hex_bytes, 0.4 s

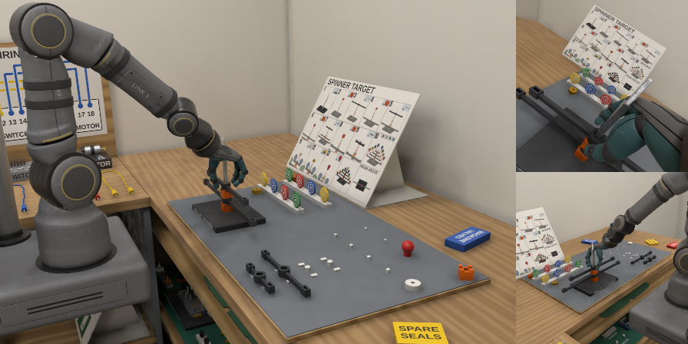R -89 393 1221, -9 96 25, 92 -2 40, 32, tips 12 17 105, 20 61 105, 6 61 105. Base. Camera 487, -1 29 96, 100 4 0

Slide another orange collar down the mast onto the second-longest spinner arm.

73E80467880681383D99A800800800800800800800800800800800800
